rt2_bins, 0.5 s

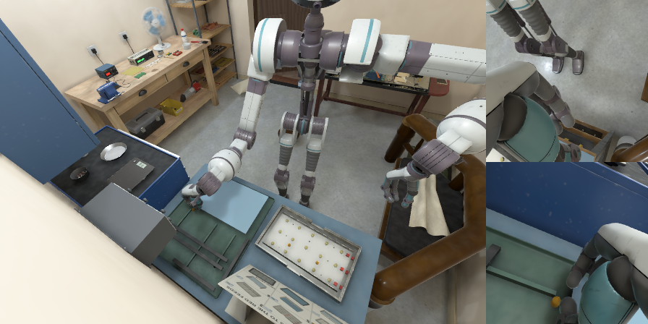R 640 -407 42, 16 -7 -99, -25 -97 3, 5, tips 24 40 133, 26 77 135, 9 54 93. L 417 460 204, 39 24 -89, 67 58 45, 25, tips 22 -36 153, 30 -81 154, 6 -81 155. Base. Camera 1038 142 992, -59 -33 -74, -38 92 -10

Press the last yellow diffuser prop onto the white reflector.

0 128 127 126 128 131 125 244 128 128 128 128 128 128 128 128 128 128 128 128 128 128 128 202 128 128 128 128 128 128 128 128 128 128 128 128
